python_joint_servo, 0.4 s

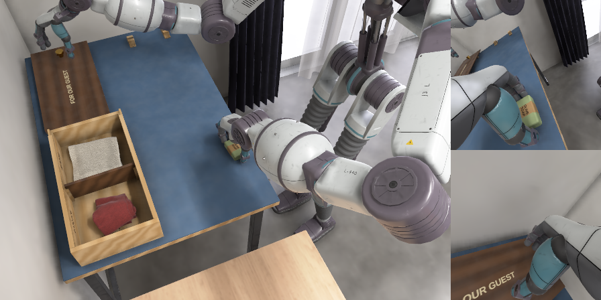R joints 37 21 17 82 -3 -77 36, 752 -618 124, 15 7 -99, 57 -82 3, 88, tips 21 3 154, 30 112 155, 5 112 155. L joints 85 40 -118 119 62 -28 -4, 401 -14 24, -1 0 -100, 1 100 0, 74, tips 21 -11 153, 30 -106 155, 6 -104 154. Torso joints 554. Camera 809 630 1038, -30 -51 -80, -86 50 0
right.servo_j([0.650, 0.370, 0.305, 1.428, -0.060, -1.344, 0.626])
right.gripper.move(0.088)
right.move_thumb(0.021, 0.003, 0.154)
right.move_index(0.030, 0.112, 0.155)
right.move_middle(0.005, 0.112, 0.155)
left.servo_j([1.490, 0.691, -2.057, 2.072, 1.087, -0.483, -0.066])
left.gripper.move(0.074)
left.move_thumb(0.021, -0.011, 0.153)
left.move_index(0.030, -0.106, 0.155)
left.move_middle(0.006, -0.104, 0.154)
torso.move(0.554)

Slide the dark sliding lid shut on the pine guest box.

right.servo_j([0.839, 0.380, 0.344, 1.135, -0.279, -1.497, 0.910])
right.move_thumb(0.021, 0.004, 0.154)
right.move_index(0.030, 0.111, 0.155)
left.servo_j([1.490, 0.691, -2.057, 2.071, 1.088, -0.482, -0.067])
left.gripper.move(0.066)
left.move_index(0.030, -0.098, 0.155)
left.move_middle(0.005, -0.101, 0.154)
